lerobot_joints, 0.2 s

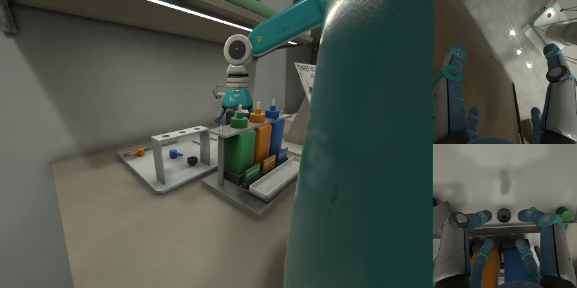R joints 46 108 -65 112 -80 66 -10, 324 -538 72, 0 -1 -100, -90 -44 1, 53, tips 0 -33 123, 33 0 123, 0 33 123, -33 0 123. L joints 84 96 -58 114 -66 103 -48, 359 397 278, 0 0 -100, 0 -100 0, 126, tips 0 73 123, 73 0 123, 0 -73 123, -73 0 123. Torso joints 479. Base. Head -60 20. Camera 123 -80 222, 47 -81 -35, -86 -51 0
{"right_j1.pos": 45.7, "right_j2.pos": 108.4, "right_j3.pos": -64.7, "right_j4.pos": 111.8, "right_j5.pos": -79.6, "right_j6.pos": 66.0, "right_j7.pos": -10.3, "right_grip.pos": 42, "right_thumb_x.pos": 0.0, "right_thumb_y.pos": -33.3, "right_thumb_z.pos": 123.1, "right_index_x.pos": 33.1, "right_index_y.pos": 0.0, "right_index_z.pos": 123.0, "right_middle_x.pos": 0.0, "right_middle_y.pos": 32.8, "right_middle_z.pos": 123.2, "right_ring_x.pos": -33.1, "right_ring_y.pos": 0.0, "right_ring_z.pos": 123.1, "left_j1.pos": 84.1, "left_j2.pos": 95.6, "left_j3.pos": -58.1, "left_j4.pos": 113.9, "left_j5.pos": -66.4, "left_j6.pos": 102.7, "left_j7.pos": -48.3, "left_grip.pos": 100, "left_thumb_x.pos": 0.0, "left_thumb_y.pos": 72.7, "left_thumb_z.pos": 123.1, "left_index_x.pos": 72.8, "left_index_y.pos": 0.0, "left_index_z.pos": 123.1, "left_middle_x.pos": 0.0, "left_middle_y.pos": -72.8, "left_middle_z.pos": 123.1, "left_ring_x.pos": -72.8, "left_ring_y.pos": 0.0, "left_ring_z.pos": 123.1, "t1.pos": 478.7, "forward.pos": 0.0, "left.pos": 0.0, "turn_left.pos": 0.0, "pan.pos": -59.5, "tilt.pos": 20.5}

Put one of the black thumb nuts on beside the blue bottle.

{"right_j1.pos": 44.7, "right_j2.pos": 107.4, "right_j3.pos": -65.3, "right_j4.pos": 111.9, "right_j5.pos": -81.5, "right_j6.pos": 64.4, "right_j7.pos": -12.7, "right_grip.pos": 42, "right_thumb_x.pos": 0.0, "right_thumb_y.pos": -33.5, "right_thumb_z.pos": 123.8, "right_index_x.pos": 33.4, "right_index_y.pos": 0.0, "right_index_z.pos": 123.0, "right_middle_x.pos": 0.0, "right_middle_y.pos": 33.2, "right_middle_z.pos": 123.2, "right_ring_x.pos": -32.8, "right_ring_y.pos": 0.0, "right_ring_z.pos": 123.3, "left_j1.pos": 84.1, "left_j2.pos": 95.7, "left_j3.pos": -58.1, "left_j4.pos": 113.9, "left_j5.pos": -66.4, "left_j6.pos": 102.7, "left_j7.pos": -48.3, "left_grip.pos": 100, "left_thumb_x.pos": 0.0, "left_thumb_y.pos": 72.7, "left_thumb_z.pos": 123.1, "left_index_x.pos": 72.8, "left_index_y.pos": 0.0, "left_index_z.pos": 123.1, "left_middle_x.pos": 0.0, "left_middle_y.pos": -72.8, "left_middle_z.pos": 123.1, "left_ring_x.pos": -72.8, "left_ring_y.pos": 0.0, "left_ring_z.pos": 123.1, "t1.pos": 478.8, "forward.pos": -0.1, "left.pos": 0.0, "turn_left.pos": 0.0, "pan.pos": -59.5, "tilt.pos": 20.5}
